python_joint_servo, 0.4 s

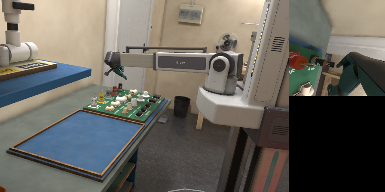R joints 30 82 210 -59 -74 26, 573 -506 937, -66 -37 -65, 50 -86 -2, 32, tips 15 12 122, 15 83 123, 7 35 83, -8 31 76, -18 32 69. Torso joints 678. Base. Camera 383 1162 1337, 2 -95 -30, -99 -5 11
arm.servo_j([0.522, 1.430, 0.210, -1.027, -1.284, 0.450])
arm.gripper.move(0.032)
arm.move_thumb(0.015, 0.012, 0.122)
arm.move_index(0.015, 0.083, 0.123)
arm.move_middle(0.007, 0.035, 0.083)
arm.move_ring(-0.008, 0.031, 0.076)
arm.move_little(-0.018, 0.032, 0.069)
torso.move(0.678)
base.move(0.000, 0.000, 0.000)

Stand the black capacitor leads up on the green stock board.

arm.servo_j([0.502, 1.481, 0.148, -1.018, -1.332, 0.414])
arm.move_thumb(0.016, 0.011, 0.122)
arm.move_middle(0.006, 0.036, 0.087)
arm.move_ring(-0.008, 0.031, 0.077)
arm.move_little(-0.018, 0.033, 0.071)
